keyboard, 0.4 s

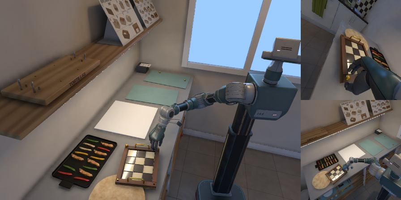R 78 945 958, 1 100 0, -59 0 -80, 31, tips 14 24 125, 24 70 126, 6 70 126, -10 40 64, -22 39 58. Base. Camera 1009, 2 53 84, 100 -3 0

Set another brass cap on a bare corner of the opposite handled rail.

> a39 r28 s28 q1 x1 ring 0 0 1
